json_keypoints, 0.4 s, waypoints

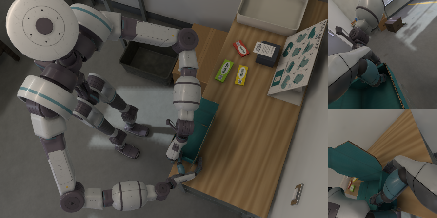R 606 -102 830, -21 96 -19, 92 13 -36, 94, tips 34 -2 153, 29 113 154, 5 112 154. L 516 -116 810, -1 1 -100, 4 100 1, 4, tips 23 -46 152, 30 -70 153, 6 -70 153. Base. Camera 783 -402 2535, -23 28 -93, 91 39 -11
{"right": {"points": [631.8, -217.5, 853.0, 553.7, -110.1, 851.2, 658.8, -94.9, 809.6], "thumb": [33.8, -2.3, 152.6], "index": [29.4, 112.9, 154.4], "middle": [5.1, 111.5, 154.3]}, "left": {"points": [517.3, -117.1, 929.8, 516.1, -104.3, 809.9, 515.1, -128.3, 809.8], "thumb": [23.2, -45.7, 152.0], "index": [29.5, -70.0, 152.9], "middle": [5.8, -70.4, 153.3]}, "base": [0.0, 0.0, 0.000]}

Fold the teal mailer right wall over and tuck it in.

{"right": {"points": [632.6, -234.8, 871.8, 565.0, -125.8, 864.3, 650.5, -113.5, 833.3], "thumb": [22.5, 18.6, 154.0], "index": [29.4, 101.8, 155.4], "middle": [6.0, 106.1, 154.4]}, "left": {"points": [519.1, -116.9, 931.5, 518.0, -106.0, 811.6, 517.2, -126.0, 811.4], "thumb": [24.8, -63.3, 145.6], "index": [29.4, -59.3, 148.6], "middle": [6.3, -63.6, 150.3]}, "base": [-0.1, -0.5, 0.000]}
